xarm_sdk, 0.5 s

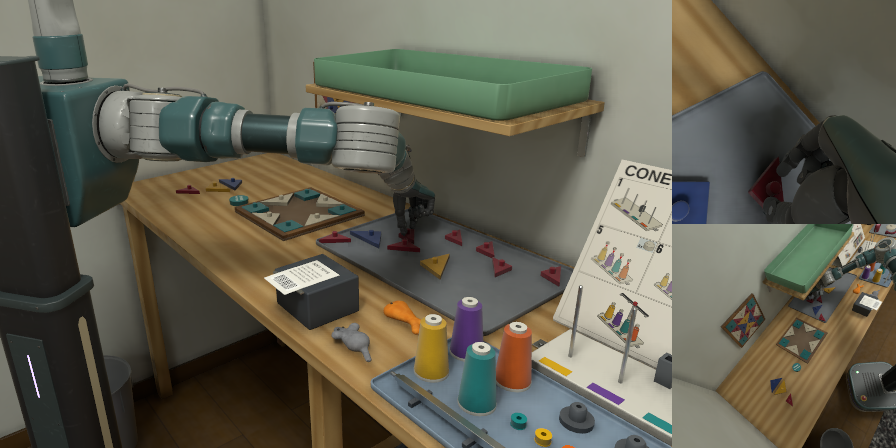R 487 -516 33, 1 -1 -100, 94 -34 1, 12, tips 15 27 125, 15 66 125, 7 44 74, -10 40 66, -21 39 59. Base. Camera -732 -727 558, 88 28 -39, 29 -96 -3
arm.set_servo_cartesian([487.1, -515.6, 32.9, 179.4, 0.1, 69.9])
arm.set_gripper_position(109)
arm.move_thumb(15.1, 27.4, 124.6)
arm.move_index(15.5, 65.5, 125.3)
arm.move_middle(6.6, 44.0, 74.3)
arm.move_ring(-9.9, 40.4, 66.0)
arm.move_little(-21.5, 39.2, 59.3)
base.move(0.0, 0.0, 0.0)

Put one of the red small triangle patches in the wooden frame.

arm.set_servo_cartesian([487.4, -515.7, 31.4, 179.4, 0.1, 69.9])
arm.set_gripper_position(38)
arm.move_thumb(15.1, 33.4, 124.6)
arm.move_index(15.5, 61.5, 125.3)
arm.move_middle(6.5, 44.0, 74.5)
arm.move_ring(-9.9, 40.4, 66.2)
arm.move_little(-20.9, 39.0, 58.7)
base.move(-0.1, 0.0, 0.0)
